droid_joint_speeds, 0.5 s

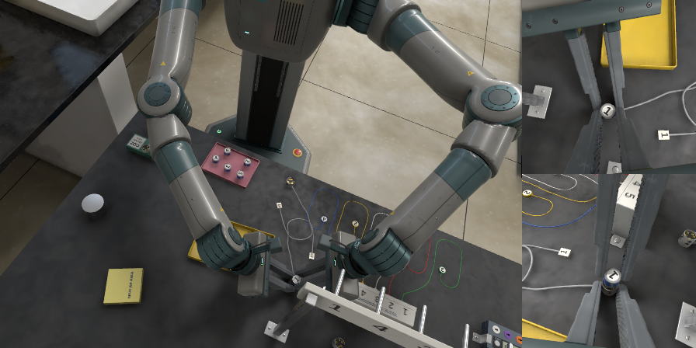R joints 77 -6 -82 38 -69 65 115, 722 214 18, -11 64 -76, 99 17 0, 21. L joints 104 38 -124 78 -53 54 123, 718 240 47, 6 -37 -93, -99 -15 0, 18. Torso joints 647. Base. Camera 981 108 874, -53 -3 -85, -24 96 12

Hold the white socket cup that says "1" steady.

[0.00, 0.00, 0.00, -0.01, 0.00, 0.00, 0.00, 1.00, -0.03, -0.01, 0.00, -0.01, -0.01, -0.03, -0.01, 1.00, 0.000, 0.000, 0.000, 0.000]
